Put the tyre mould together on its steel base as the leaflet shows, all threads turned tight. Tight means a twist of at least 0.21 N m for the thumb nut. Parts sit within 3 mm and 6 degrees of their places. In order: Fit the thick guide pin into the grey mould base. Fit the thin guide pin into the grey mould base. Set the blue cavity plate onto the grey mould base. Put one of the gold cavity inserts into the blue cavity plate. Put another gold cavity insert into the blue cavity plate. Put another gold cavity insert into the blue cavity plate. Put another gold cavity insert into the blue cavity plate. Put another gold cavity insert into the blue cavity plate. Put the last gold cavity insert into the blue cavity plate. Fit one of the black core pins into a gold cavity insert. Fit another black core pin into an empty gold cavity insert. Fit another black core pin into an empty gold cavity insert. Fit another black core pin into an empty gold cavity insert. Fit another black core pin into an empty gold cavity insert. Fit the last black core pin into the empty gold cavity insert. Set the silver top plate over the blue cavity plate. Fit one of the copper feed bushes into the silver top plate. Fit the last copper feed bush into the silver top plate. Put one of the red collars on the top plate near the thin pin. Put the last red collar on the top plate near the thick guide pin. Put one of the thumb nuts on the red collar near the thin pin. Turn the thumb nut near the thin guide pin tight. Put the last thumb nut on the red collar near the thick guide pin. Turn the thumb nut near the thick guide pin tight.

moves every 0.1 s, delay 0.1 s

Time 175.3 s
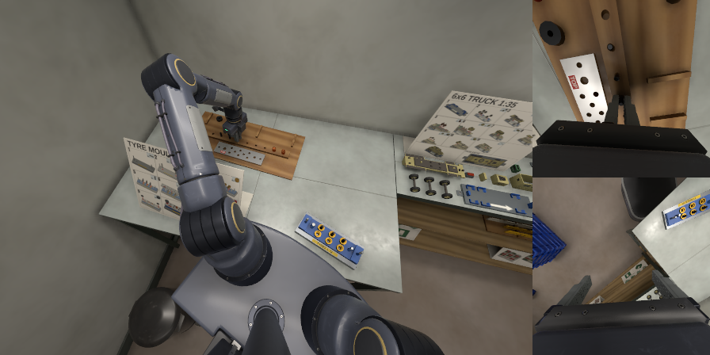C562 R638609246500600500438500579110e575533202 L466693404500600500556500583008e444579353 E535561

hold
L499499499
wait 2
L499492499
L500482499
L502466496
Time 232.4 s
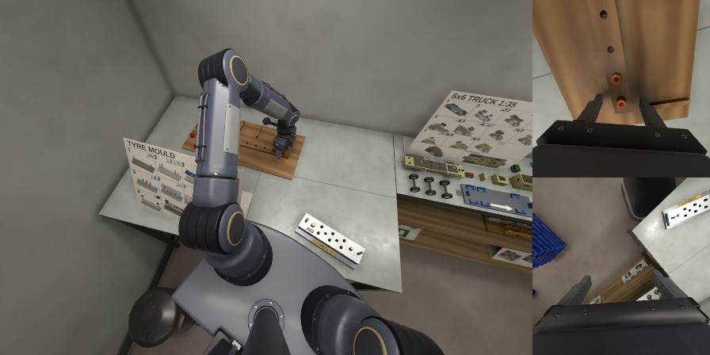C562 R638609246500600500438500579110e574533202 L518695387500600500556500583066e474578357 E535561

hold
L499500499500500500460
L499500499500500500460
L499499499500500500465
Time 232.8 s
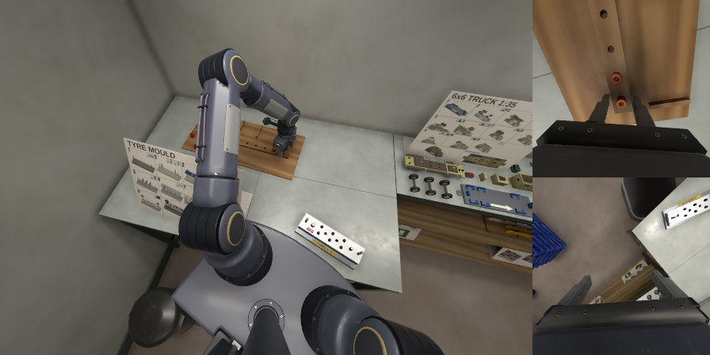C562 R638609246500600500438500579110e574533202 L518695387500600500556500583035e474578357 E535561

hold
hold
hold
hold
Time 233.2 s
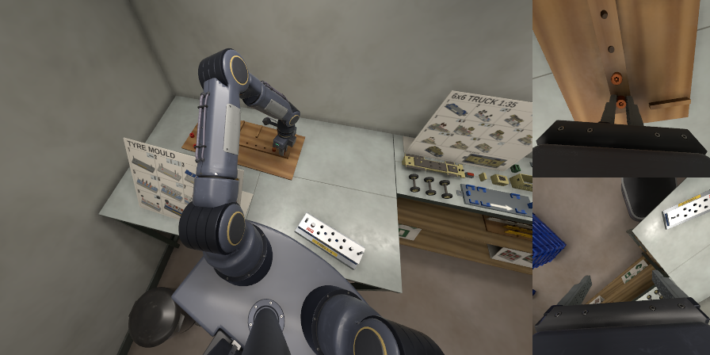C562 R638609246500600500438500579110e574533202 L518695387500600500556500583016e474578357 E535561

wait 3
L500500499
hold
hold
L500492499
L500482499
L501468496
L502457491
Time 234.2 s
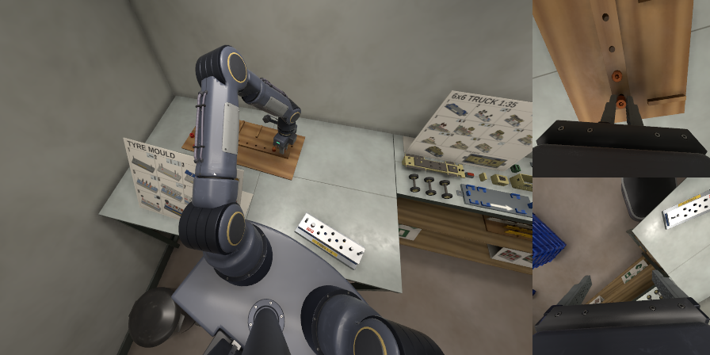C562 R638609246500600500438500579110e574533202 L518690387500600500556500583016e473575356 E535561

L506456481
L511464470
L514478460
L517489452
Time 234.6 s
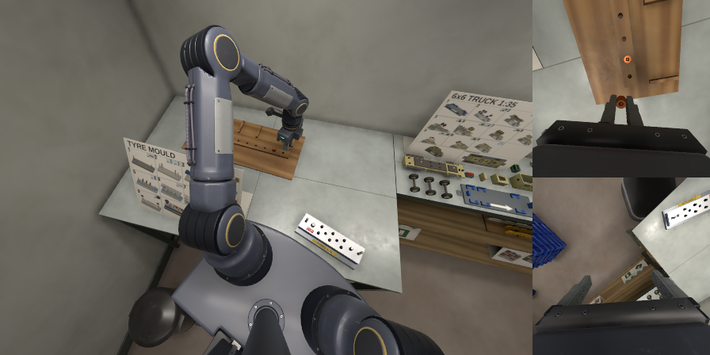C562 R638609246500600500438500579110e574533202 L522673377500600500556500583016e471563349 E535561

L518496449
L518498448e515489489
L518499447e517491490
L518499448
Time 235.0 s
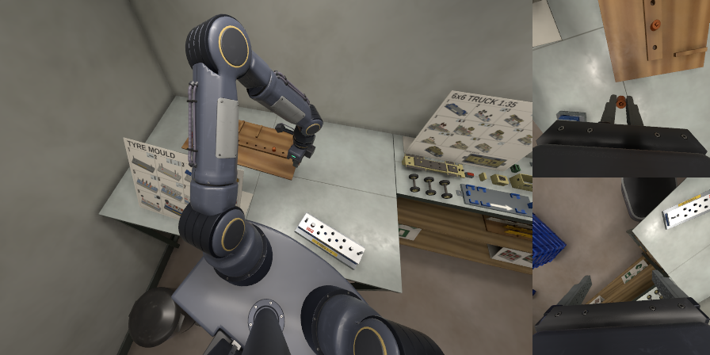C562 R638609246500600500438500579110e574533202 L530671355500600500556500583016e477555342 E535561

L518499448
L518499447
L518500448
L518500448
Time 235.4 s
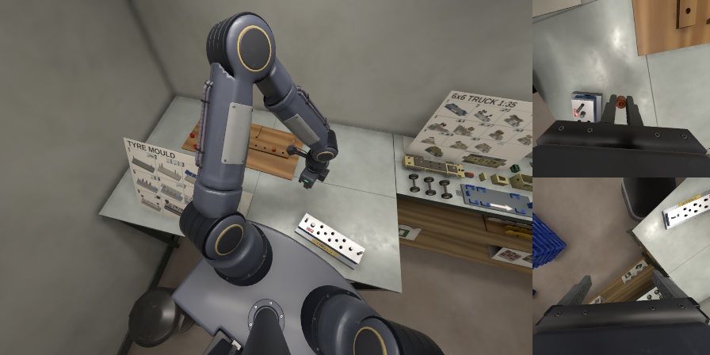C562 R638609246500600500438500579110e574533202 L538671332500600500556500583016e487552336 E535561

L518499448
L518500449
L518503449
L517508450
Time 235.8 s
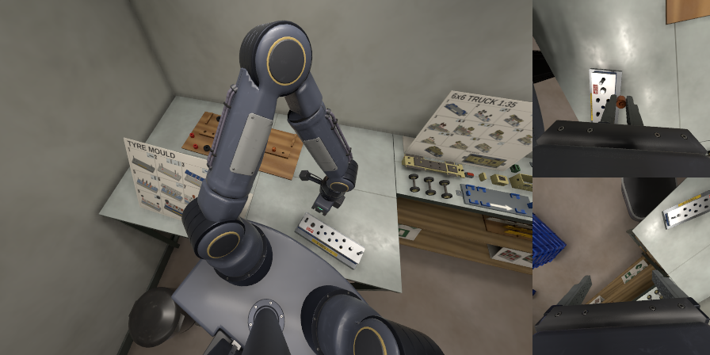C562 R638609246500600500438500579110e574533203 L546672309500600500556500583016e501550328 E535561

L513517460
L508524474
L504523487
L501518496
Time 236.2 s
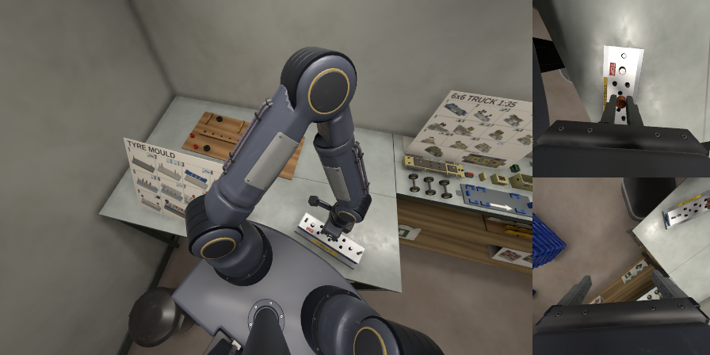C562 R638609246500600500438500579110e574533203 L551680294499600500556501583016e517554318 E535561

L499509500
hold
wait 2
L499500500
hold
